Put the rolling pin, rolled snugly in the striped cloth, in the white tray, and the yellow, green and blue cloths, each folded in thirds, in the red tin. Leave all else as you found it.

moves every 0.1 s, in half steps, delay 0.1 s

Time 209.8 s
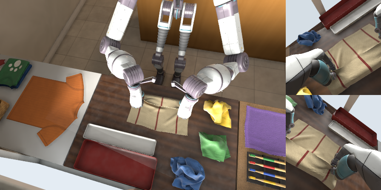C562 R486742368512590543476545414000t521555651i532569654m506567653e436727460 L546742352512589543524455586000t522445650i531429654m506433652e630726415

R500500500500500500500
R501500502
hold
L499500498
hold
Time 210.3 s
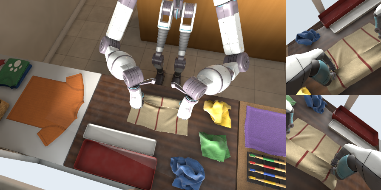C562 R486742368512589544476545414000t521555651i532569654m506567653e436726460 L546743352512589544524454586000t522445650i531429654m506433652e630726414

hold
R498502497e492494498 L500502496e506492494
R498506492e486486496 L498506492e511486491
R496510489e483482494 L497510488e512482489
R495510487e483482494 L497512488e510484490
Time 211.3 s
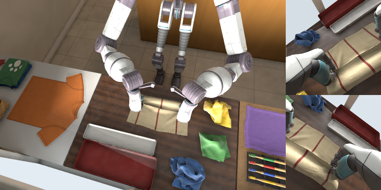C562 R486745365512589544476545414000t521555651i532569654m506567653e431721458 L545745348512589544524454586000t522445650i531429654m506433652e632722411

hold
hold
hold
R499500498t504520491i497483493m500495498 L499500498498500501500t503484493i498516494m500504499
R499500498498500501500t502506496i498493496m500502499 Lt501496498i498507497m500497500
R498500497496500500500t501487501i498507499m500512501 L501500497496500500500t500514502i499494500m500488502
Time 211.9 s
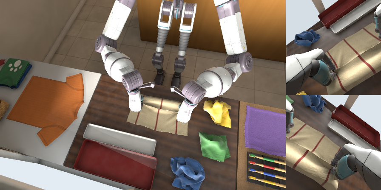C562 R485745365512589544476545414000t520555651i531569655m506567653e431721458 L544745348512589543524455586000t521445650i530429654m506434652e632722412

R500500496496500500500t501478502i499514500m500516502 L500500496496500500500t500522504i500488501m500483503
R500500496496500500500t502477503i499515501m500514502 L500500496496500500500t501523504i500487501m500486502
R500500496494500501500t500486502i500509501m500507501 L497500495496500500500t500513502i500492501m500493501
R498502497t500496500m500502500 L500500496494500501500t500504500i500498500m500499500
R498500497495500503500 L498500497495500503500
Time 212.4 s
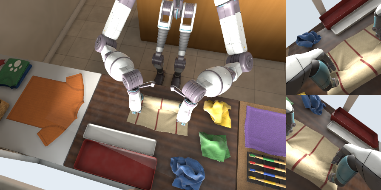C562 R485745363511591540476541412032t521532653i529584654m506584654e431721459 L544745347512591540524458588031t522468653i530416655m506416655e632722412

R497500495t500501500 L500500496495500503500
R500500496496500500500 L500500496
R500502496496500500500 L500500496496500500500
hold
hold
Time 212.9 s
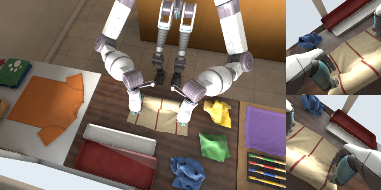C562 R485745362510593536475538411031t521533653i530584655m506584654e430722460 L544746346510593536525462589030t522467653i530416655m506417655e634723413

hold
R500486500494500501500 L500486500494500501500
R499472498488500503500 L499472498489500504500
R499458498482500506500 L500458500482500506500
R500456500482500506500 L500456500481500504500
R502460499482500506500 L500460500484500505500
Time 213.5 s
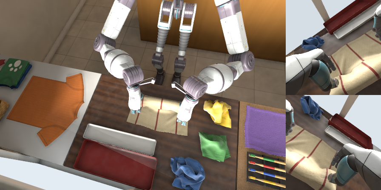C562 R485739361508596528474529408031t521533653i530584655m506584654e428721461 L544740345508596528526471592030t522467653i530416655m506417655e636722413

R500468500486500504500 L499470498486500504500
R500482500 L499484498492500502500
L500494500
hold
hold
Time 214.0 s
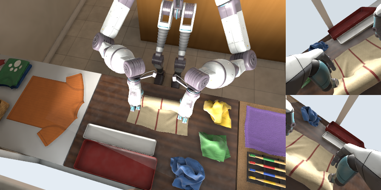C562 R485734361506598520474521406031t521533653i530584655m506584654e427720462 L543734345506598520526479594030t522467653i530416655m506417655e638722414

hold
R507496505494500501500t500498500i500502500m500502500 L509492495498508501500
R516492512490500503500t500494500i500505500m500505500 L517482490497514502500
R523488519484500505500t500491500i500508500m500508500 L526472485495520503500
R526486522482500506500t500489500i500510500m500510500 L529470483495524503500
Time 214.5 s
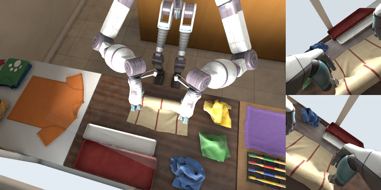C562 R486733362505598517474518405035t521531653i530586655m506586654e427721463 L545733343506598519531480593030t522467653i530416655m506417655e640721414

R530486524482500506500t500489500i500511500m500511500 L532468479493528504500
R532484523482500506500t500489500i500511500m500511500 L534466478493530504500
R533484525480500505500t500489500i500511500m500511500e496508516 L537466476493530504500
R534488527478498506500t500489500i500511500m500511500 L538468478495530503500
R535492528478498506500t500489500i500511500m500511500 L536472479495530503500
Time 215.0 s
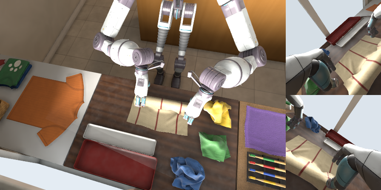C562 R493729367500600501473501404068t521514653i530602655m506602654e426724467 L553725338507599511552487584030t522467653i530416655m506417655e649715414

R539494528480500505500t500488500i500511500m500511500 L533476481496530505500
R541496527481500507500t500488500i500511500m500511500 L532482479496530505500
R545502530481500507500t500488500i500511500m500511500 L534488478496530505500
R550504531479500508500t500490499i500510500m500511500 L534490478496532505500
R556504533476500507500t501491498m500510500e519522512 L535490480497532506500
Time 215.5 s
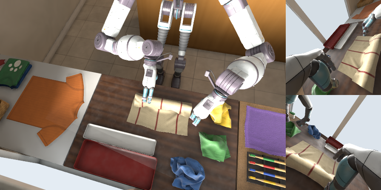C562 R504728374495598480474480406109t521493654i530623655m506622655e429729472 L563719332506600504575493566030t522467653i530416655m506417655e658708415

R559502535476500507500i500505499e521522509 L533490481497532506500
R558502533478500506500e526522508 L533494481499532505500
R557502532480500505500e529524506 L528494481498530504500
R551504528481498507500 L527494482498526504500
R542506524484500505500 L522496485499522503500
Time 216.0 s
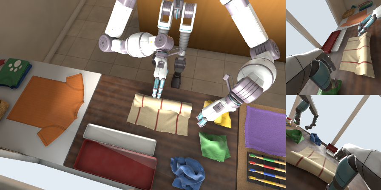C562 R517727381490592463475462411119t522486652i530630654m506630655e434734474 L570717327502600501589498545030t522467653i530416655m506417655e661705415

R531502517488500503500 L516494488499516503500
R519500510494500501500 L508496493499510503500
L503500498500504500500
hold
hold
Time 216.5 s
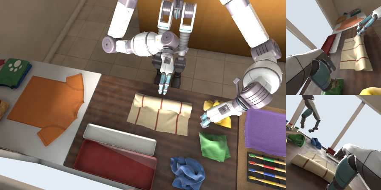C562 R523728384488588455476453415119t522486652i530630654m506630655e438737474 L573716325500600500594500533030t522467653i530416655m506417655e661704414

hold
hold
Rt513509503i501506498m500503500
Rt551538500i502518492m500513498
Rt572575481i505536478m500538489
Rt557602455i507540470m501550477
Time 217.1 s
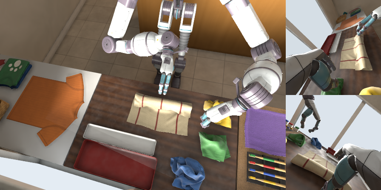C562 R523728384488588455476453415118t541497655i531636651m506634654e438737474 L573716325500600500594500533030t522467653i530416655m506417655e661704414

Rt505605442i506530473m501536481
Rt480570458i503515485m501516487
Rt474533481m500509490
Rt484510497i500504495
R500502500t492504498
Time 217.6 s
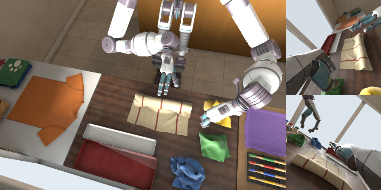C562 R523728384488588455476453415035t578625593i537674623m506686629e438737474 L573716325500600500594500533030t522467653i530416655m506417655e661704414

R500510500t496502499
R497522499498500501500
R497534499e489502518
R496542498497500502500e487502521
R496546498e488504523
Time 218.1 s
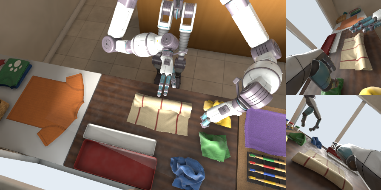C562 R523733384487588454477452415034t572628592i537675623m506689626e437737478 L573716325500600500594500533030t522467653i530416655m506417655e661704414

R499552498497500499500e490508527
R498554497496500500500
R496554498
R496552498496500500500
R496550498496500500500e491504521
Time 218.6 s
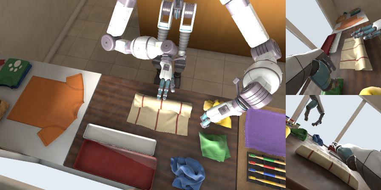C562 R522744383486586452477450417034t572628592i537675623m506689626e435739483 L573716325500600500594500533030t522467653i530416655m506417655e661704414

R498548497
R498542497t500501499
R499536498498500501500
R498528501
R498518501
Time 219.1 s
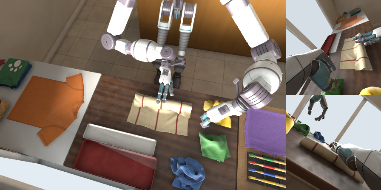C562 R522755382486585450477448418034t573628592i537675623m506689626e435741487 L573716325500600500594500533030t522467653i530416655m506417655e661704414

hold
hold
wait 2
R501502497498500497500
R501506497497500495500
R502512496498500492500e493498504
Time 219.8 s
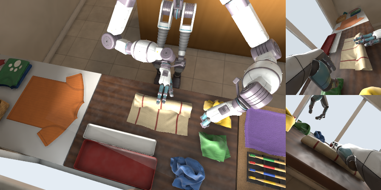C562 R522758382487585449477447419033t573628591i537675623m506689626e435741489 L573716325500600500594500533030t522467653i530416655m506417655e661704414

R502514496498500492500e493498504
R501514495497500490500e497500506
R502514496497500490500
R502514496498500489500
R505514497499500491500
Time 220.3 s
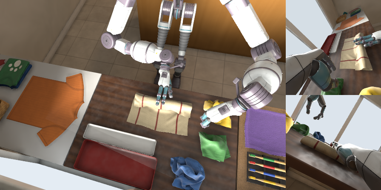C562 R523761381492584447473447420033t573628591i537675623m506689626e434741491 L573717325500600500594500533030t522467653i530416655m506417655e661704414

R502510496499500494500
R503508498497500495500
hold
hold
Ri500502498
